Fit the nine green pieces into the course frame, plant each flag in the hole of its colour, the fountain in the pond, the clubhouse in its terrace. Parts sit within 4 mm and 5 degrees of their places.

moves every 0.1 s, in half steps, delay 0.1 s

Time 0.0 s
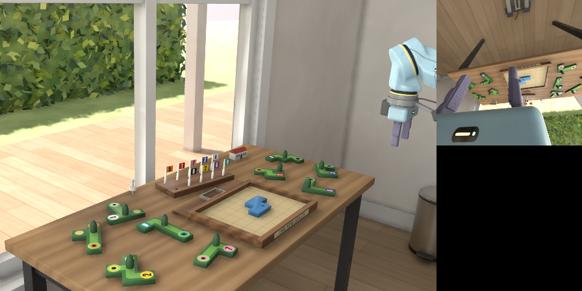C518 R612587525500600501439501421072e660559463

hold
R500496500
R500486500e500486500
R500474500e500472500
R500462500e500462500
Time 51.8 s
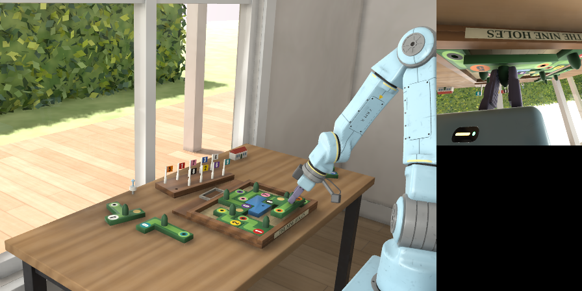C518 R560645565453587515470501405016e625533539

R501508497
R502510499
R500508500
R500506500
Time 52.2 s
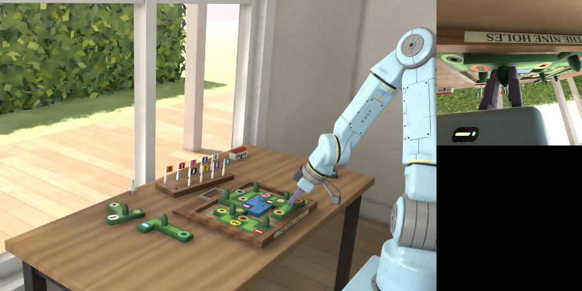C518 R560646564452587515470501404016e625534541

R500506500
hold
R500502500
hold
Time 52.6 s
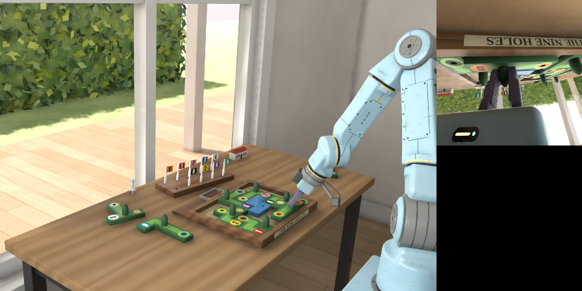C518 R560648564453587515470501404016e625534542

hold
R503506501
R503510503
R503512503
R500510500
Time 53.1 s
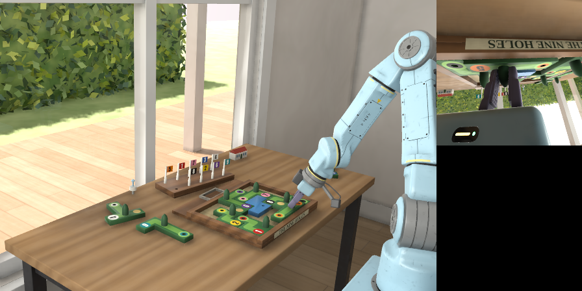C518 R560649565452587515470501405016e625535544

R500506500
R500502500500500500510
hold
hold
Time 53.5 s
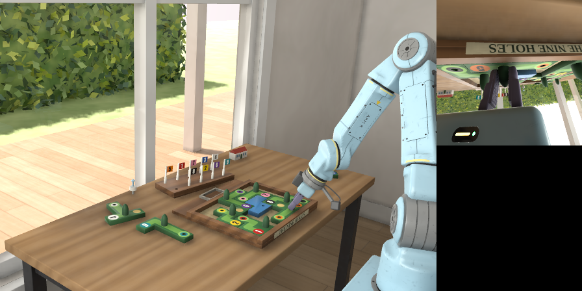C518 R560650565452587516470501405020e625536545

R500500500
R500496500
R505480496
R510458498
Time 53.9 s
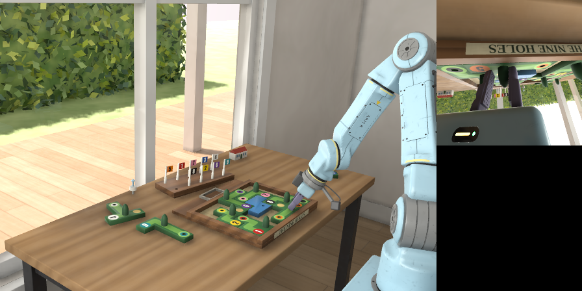C518 R560650565452587515470501405026e625536545

R523432514501498497500
R535422537499496494500
R544442568497494488500
R547474593494494485500
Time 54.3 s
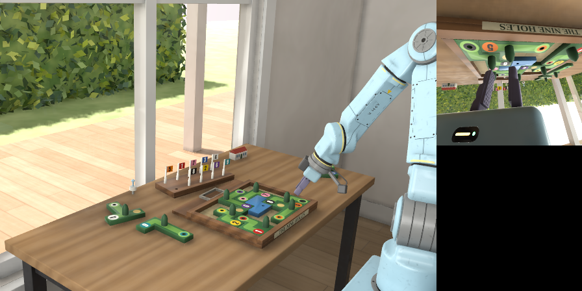C518 R565637568454588515471502404026e629528530

R545498605493492483500
R546510607495492483500
R547516610497492482500
R547516608497492484500
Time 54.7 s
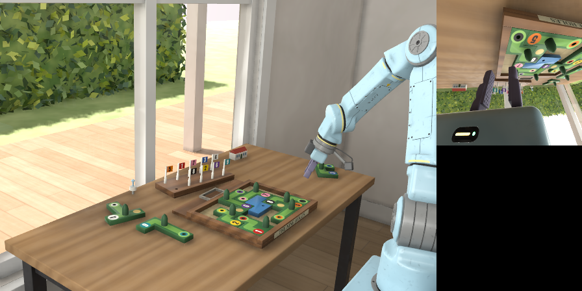C518 R575634590465593509477500403026e628531537

R544514607497492484500
R544516607499492483500
R544516607498494481500
R544516607497494482500
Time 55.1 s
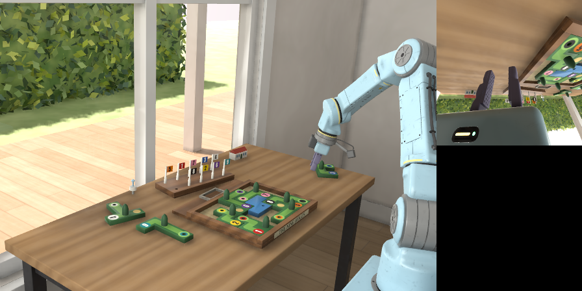C518 R586638614477597505483501401026e627541551

R544516607499492483500
R543516606499492483500
R541514600500492485500
R539514596500492485500
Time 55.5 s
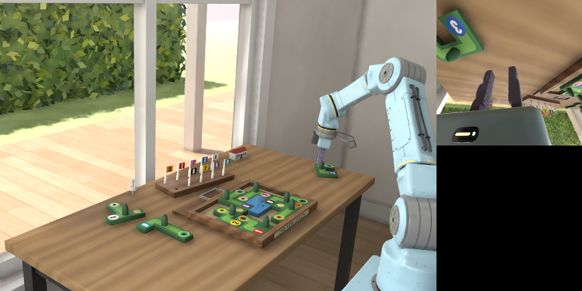C518 R596641637490599502488501401026e624556566

R532510580499494487500
R523508564500496489500
R515506539
R507502517
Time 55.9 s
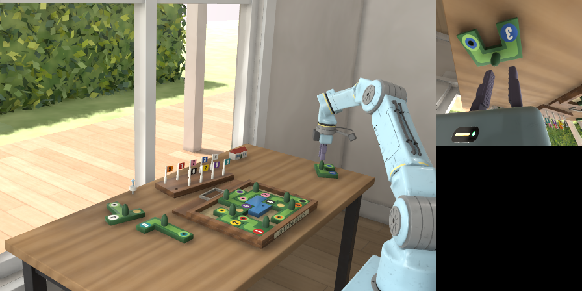C518 R604643655500600500493500400026e619572577

R501500502
hold
hold
hold
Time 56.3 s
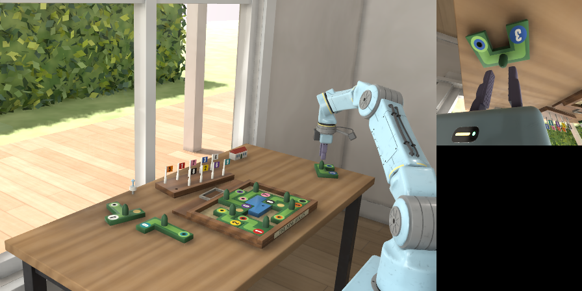C518 R604644657500600501493501400026e618575578

R501522502
R501542502
R501548502
R501540502
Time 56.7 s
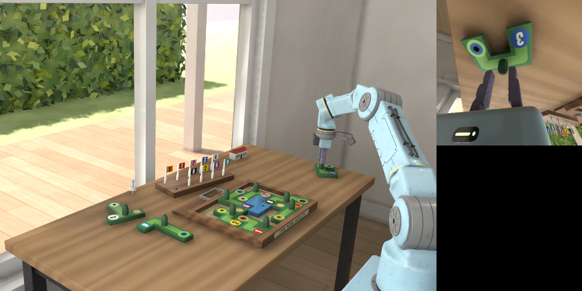C518 R604650657500600501493501400026e619577579

R502524504
R500508504500500500474
hold
R501500502
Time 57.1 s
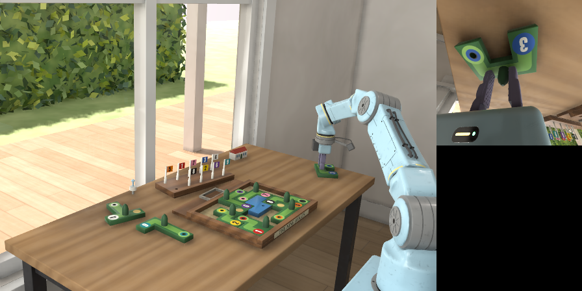C518 R604654658500600501493501400023e619580580

hold
hold
hold
R497496499
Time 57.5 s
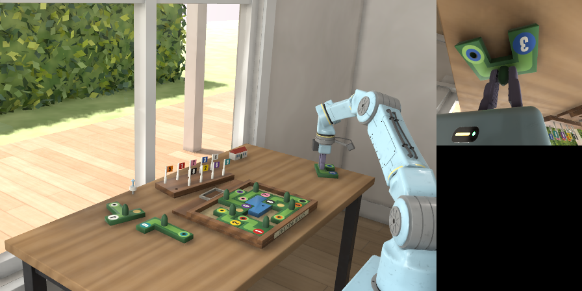C518 R605654658500600501493501400016e619580580

R489482490
R475466478500504500500
R450462454500508500500
R428472433500512500500
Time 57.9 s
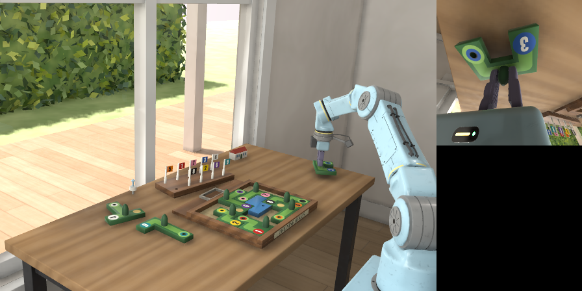C518 R601649654500600501491501400016e618576579

R417476423500514500500
R416478421500514500500
R415480419499514498500
R417480423499514498500
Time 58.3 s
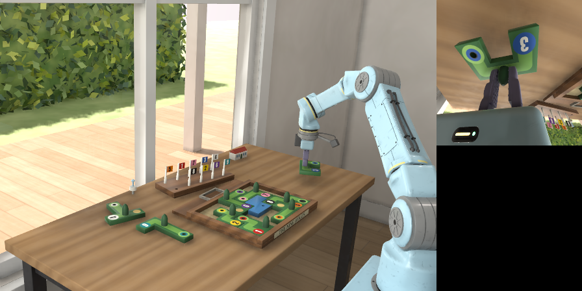C518 R582644638500600501481501402016e611560569

R417480423498514501500e466458460
R416478421498514501500e467462460
R414478422500514500500
R415480423500512500500
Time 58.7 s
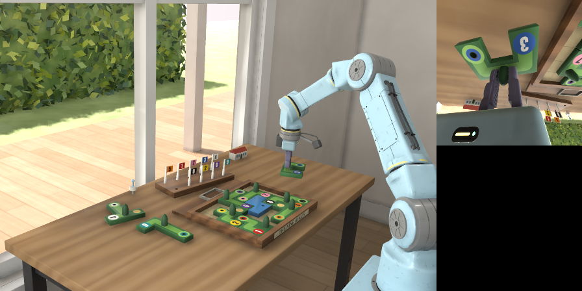C518 R564640620500600501470501405016e602551560

R417480423500514500500
R416480421500514500500
R413478420500514500500
R416478421498514501500
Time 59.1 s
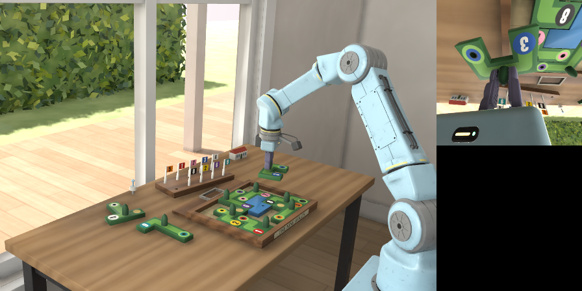C518 R547636605500600501462501408016e592544550

R417480423498514501500
R415480423500514500500
R417482423500514500500
R416484421500514500500
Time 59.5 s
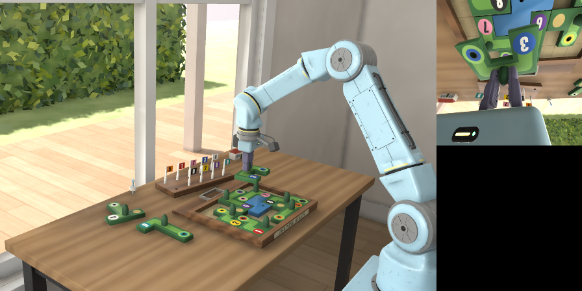C518 R526631586500600501451501413016e583541541

R416494421500512500500
R418512426500512500500
R429544435500512500500
R446570449500510500500e451534503
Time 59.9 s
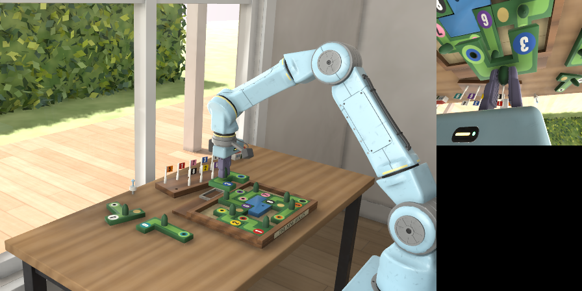C518 R510630571500600501443501418016e572541534

R470572471e464532513
R488558488
R497532497
hold
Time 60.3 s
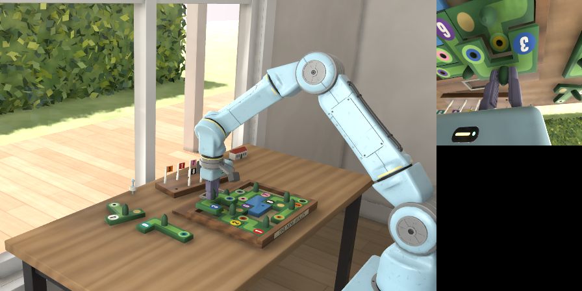C518 R502646564500600501440501420016e563548535

hold
hold
R500502500
R500504500
R500506500
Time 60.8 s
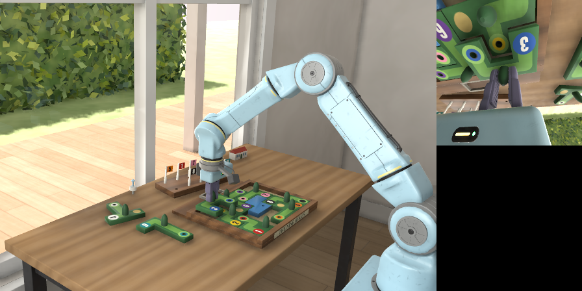C518 R502646564500600501440501420016e563549535

R500506500
R500508500
R500508500
hold
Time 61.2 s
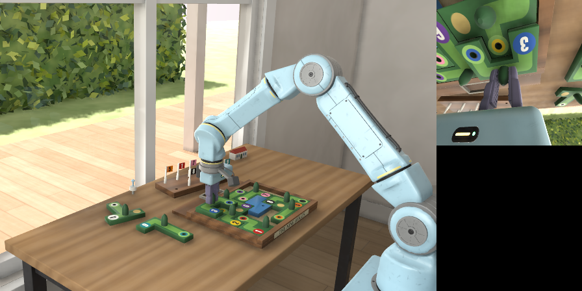C518 R502648564500600501440501420016e562549536

hold
hold
R500504500
R498510501
R498512501
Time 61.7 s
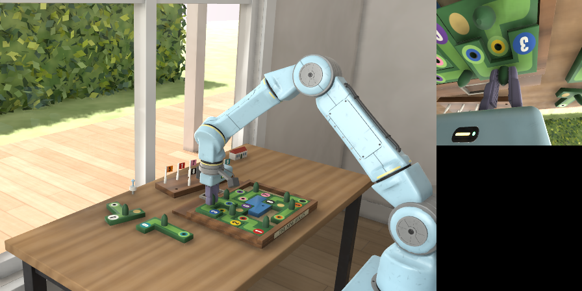C518 R502649564500600501440501420016e562550536

R500510500
R501506497
R499504498498500501510
hold
